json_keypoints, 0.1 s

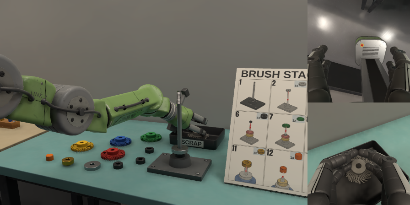R 727 -595 49, 61 -61 -51, -71 -70 0, 0, tips 18 -8 143, 18 7 142, -18 21 146, -18 -23 147. L 345 177 96, 0 0 -100, 0 -100 0, 126, tips 18 74 147, 18 -74 147, -18 -74 147, -18 74 147. Base. Camera -233 -551 360, 97 11 -23, 11 -99 -4
{"right": {"points": [654.2, -521.5, 109.5, 734.0, -588.2, 48.8, 719.7, -602.2, 48.8], "thumb": [18.3, -8.2, 143.0], "index": [18.4, 6.5, 142.2], "middle": [-18.4, 21.4, 146.5], "ring": [-18.4, -22.7, 146.7]}, "left": {"points": [344.4, 177.4, 216.2, 344.8, 104.3, 96.2, 344.8, 250.4, 96.2], "thumb": [18.4, 74.0, 146.6], "index": [18.4, -74.1, 146.5], "middle": [-18.4, -74.1, 146.5], "ring": [-18.4, 74.1, 146.5]}, "base": [0.0, 0.0, 0.000]}

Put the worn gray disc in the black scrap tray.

{"right": {"points": [654.6, -521.2, 106.3, 734.4, -588.1, 45.8, 720.2, -602.1, 45.9], "thumb": [18.3, -7.7, 142.7], "index": [18.4, 6.7, 142.6], "middle": [-18.4, 6.4, 141.7], "ring": [-18.4, -7.2, 141.9]}, "left": {"points": [344.8, 177.4, 215.8, 345.2, 104.2, 95.9, 345.2, 250.3, 95.8]}, "base": [0.1, -0.2, 0.000]}
